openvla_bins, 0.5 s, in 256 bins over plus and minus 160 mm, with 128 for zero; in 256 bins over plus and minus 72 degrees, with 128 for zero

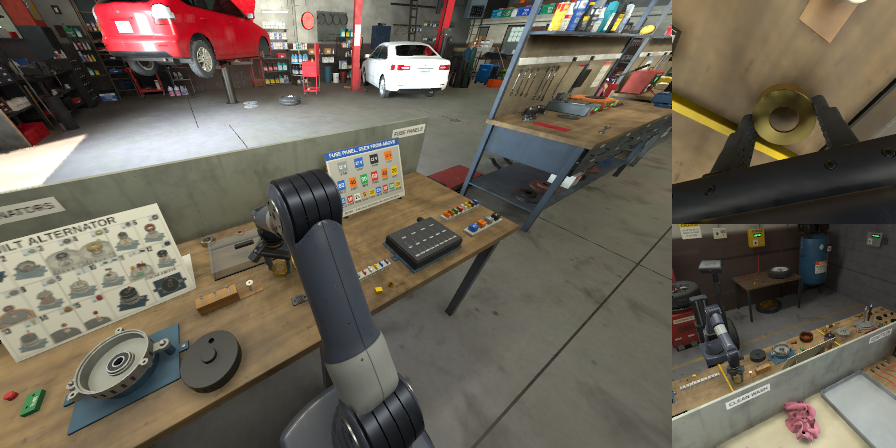R -196 153 786, 0 77 64, -98 -11 14, 59. Base. Camera 650, 0 -78 -63

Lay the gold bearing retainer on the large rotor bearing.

74 130 63 128 128 128 114 128 128 128
